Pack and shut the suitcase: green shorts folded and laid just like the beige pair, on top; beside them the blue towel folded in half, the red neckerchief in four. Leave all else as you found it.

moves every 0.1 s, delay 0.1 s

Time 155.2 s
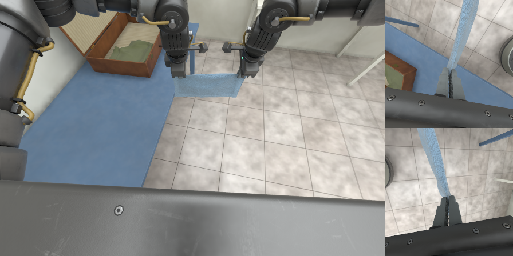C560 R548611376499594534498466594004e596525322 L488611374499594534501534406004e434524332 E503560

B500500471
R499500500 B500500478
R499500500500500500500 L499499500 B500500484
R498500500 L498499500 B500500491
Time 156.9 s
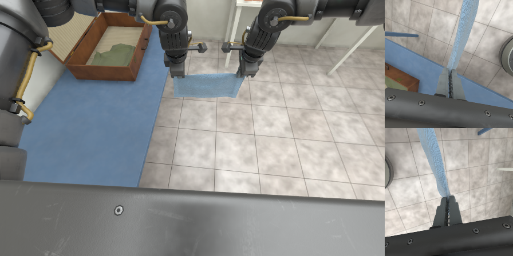C560 R547611376499594534498466594004e596525322 L487610374499594534501534406004e434524332 E503560

B510500499
B514500499
B517500500
B521500500
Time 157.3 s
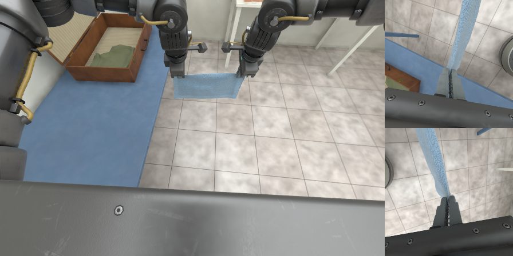C560 R547610376499594534498466594004e596525323 L487610374499594534501534406004e434524333 E503560

B525500500
B528500500
B532500500
B536500500
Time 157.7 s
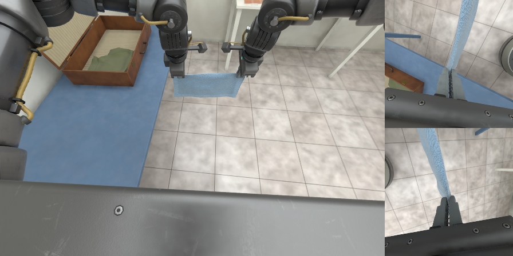C560 R547610376499594534498466594004e596525324 L487610374499594534501534406004e434524334 E503560

B539500499
B542500499
B545500499
B548500500
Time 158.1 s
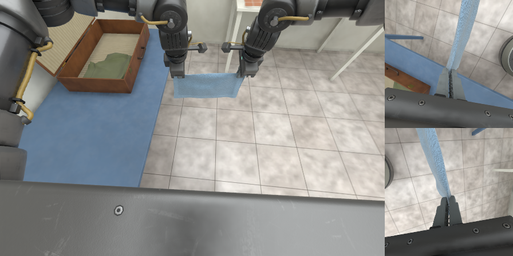C560 R547611376499594534498466594004e596525325 L487610374499594534501534406004e434524334 E503560

B551500500
B553500500
B557500499
B560500499
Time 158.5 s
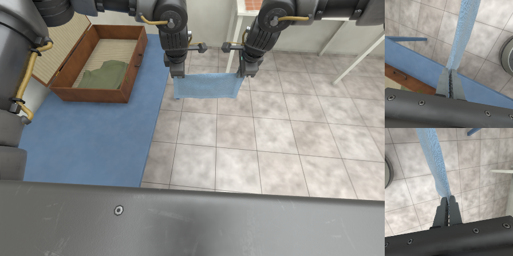C560 R547611376499594534498466594004e596525322 L487610374499594534501534406004e434524332 E503560

B562500499
B564500500
B565500500
B568500499
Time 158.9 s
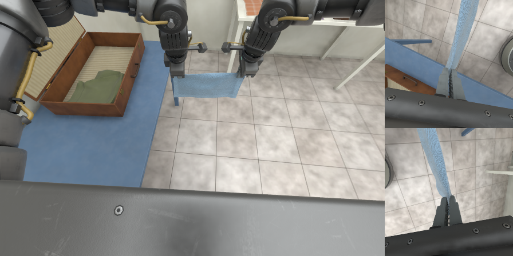C560 R547611376499594534498466594004e596525322 L487610374499594534501534406004e434524332 E503560

B569500499
B571500499
B571500500
B573500499
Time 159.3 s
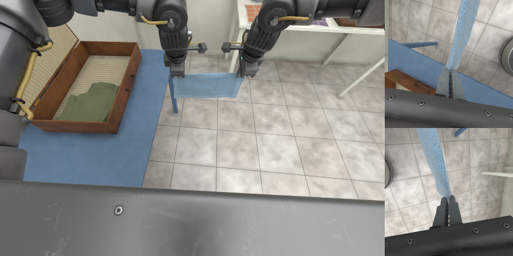C560 R547611376499594534498466594004e596525322 L487610374499594534501534406004e434524332 E503560

B575500499
B574500499
R500500500 B576500500
B576500499
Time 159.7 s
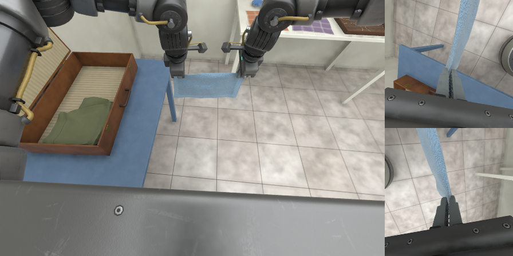C560 R547611376499594534498466594004e596525322 L487610374499594534501534406004e434524332 E503560

B576500499
B576500499
B577500499
B575500499
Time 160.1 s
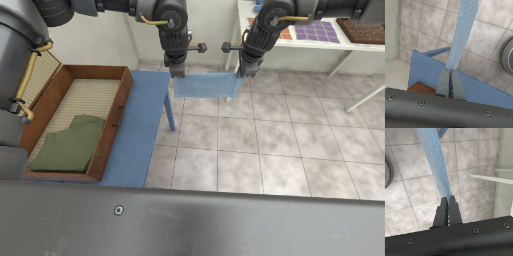C560 R547611376499594534498466594004e596525326 L487610374499594534501534406004e434524336 E503560

B576500499
B574500500
B573500500
B573500499
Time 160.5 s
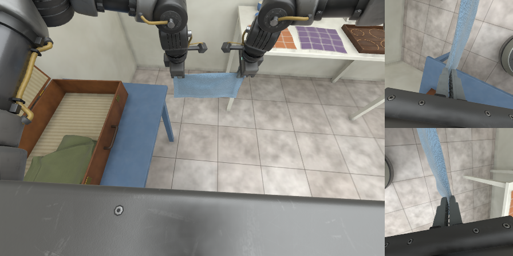C560 R547611376499594534498466594004e596525322 L487611374499594534501534406004e434524331 E503560

B570500499
B569500499
B567500500
B567500499
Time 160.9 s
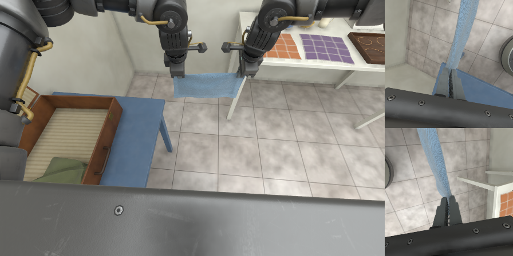C560 R547611376499594534498466594004e596525322 L487611374499594534501534406004e434524331 E503560

B563500499
B561500499
B559500500
B557500500
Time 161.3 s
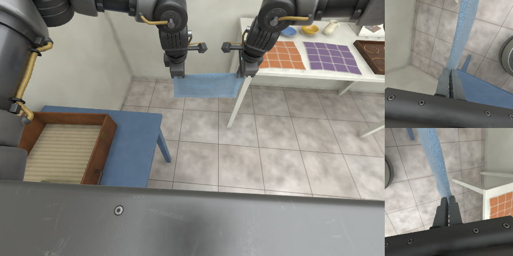C560 R547611376499594534498466594004e596525325 L487611374499594534501534406004e434524334 E503560

B555500500
B552500499
B548500499
B545500499
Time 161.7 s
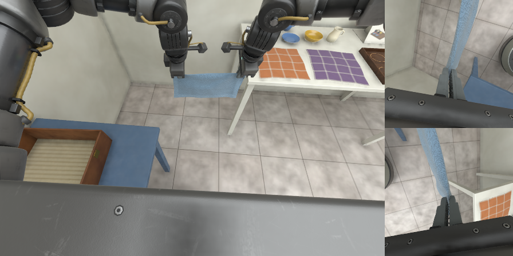C560 R547611376499594534498466594004e596525324 L487611374499594534501534406004e434524334 E503560

B542500500
B539500500
B536500500
B533500500
